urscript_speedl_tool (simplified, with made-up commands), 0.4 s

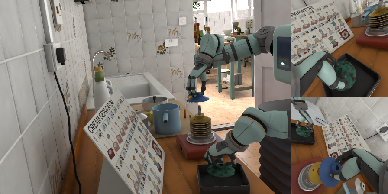R 175 272 1111, 0 100 1, -85 0 -53, 27, tips 14 18 105, 21 58 106, 5 58 105. L 189 438 830, 14 93 35, 95 -3 -31, 18, tips 14 -18 91, 14 -59 92, 5 -38 53. Base. Camera 502, -2 23 97, 100 10 0

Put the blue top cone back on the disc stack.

right: speedl(in_tool([0.026, 0.012, 0.027, 0.00, 0.00, 0.00]), a=5)
right: rq_move(215)
right: set_thumb([-0.002, -0.007, 0.005])
right: set_index([-0.001, 0.005, 0.002])
right: set_middle([0.001, 0.003, 0.001])
left: speedl(in_tool([0.001, 0.000, 0.000, 0.00, 0.00, 0.00]), a=5)
left: rq_move(247)
left: set_thumb([0.000, 0.000, 0.000])
left: set_index([0.000, 0.000, 0.000])
left: set_middle([0.000, 0.000, 0.000])
set_base([0.000, 0.000, 0.000])
